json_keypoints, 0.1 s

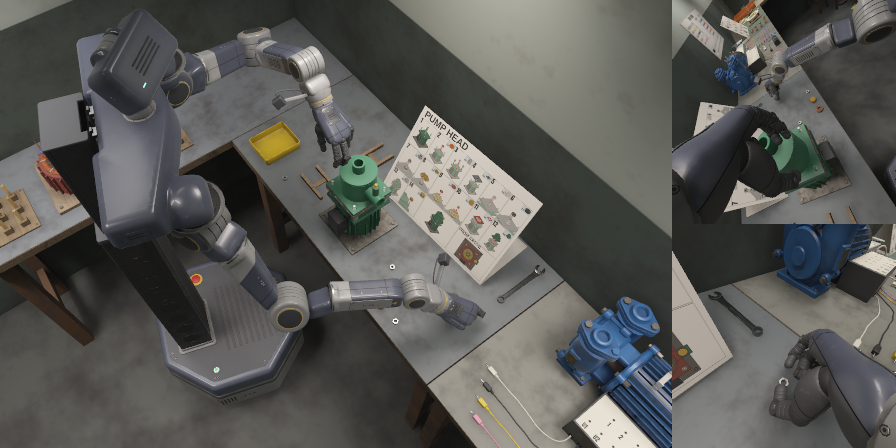R 661 -416 21, 33 30 -90, 67 -74 0, 13, tips 17 27 107, 17 66 108, 7 44 75, -10 40 66, -21 39 59. L 425 -23 302, -5 -3 -100, -34 94 -1, 45, tips 15 -17 124, 24 -77 125, 7 -77 126, -10 -40 66, -21 -39 60. Base. Camera 186 -902 1466, 14 50 -86, 95 -31 -3
{"right": {"points": [621.1, -452.1, 128.5, 649.5, -404.2, 20.9, 671.8, -428.6, 21.0], "thumb": [17.0, 27.0, 106.9], "index": [17.4, 66.4, 107.7], "middle": [6.6, 43.7, 74.6], "ring": [-9.7, 40.5, 65.8], "little": [-21.4, 39.0, 59.2]}, "left": {"points": [431.0, -19.6, 422.0, 413.8, 7.3, 301.9, 436.1, -53.8, 302.6], "thumb": [15.0, -17.0, 124.1], "index": [23.8, -77.0, 125.4], "middle": [6.5, -77.0, 125.7], "ring": [-9.8, -39.9, 65.7], "little": [-21.5, -38.8, 59.7]}, "base": [0.0, 0.0, 0.000]}

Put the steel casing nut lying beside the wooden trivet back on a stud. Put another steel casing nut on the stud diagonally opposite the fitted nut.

{"right": {"points": [621.3, -452.0, 128.6, 649.8, -404.3, 20.9, 672.0, -428.7, 21.0], "thumb": [16.9, 26.6, 106.9], "index": [17.3, 66.2, 107.7], "middle": [6.6, 43.8, 74.8], "ring": [-9.7, 40.5, 65.7], "little": [-21.4, 39.1, 59.0]}, "left": {"points": [412.0, 20.5, 399.7, 384.2, 42.6, 280.5, 409.8, -17.4, 281.4], "thumb": [14.8, -16.1, 124.6], "index": [23.8, -77.2, 125.4], "middle": [6.5, -76.9, 125.8], "ring": [-9.8, -39.9, 65.8], "little": [-21.1, -38.6, 60.0]}, "base": [0.1, 0.1, 0.000]}
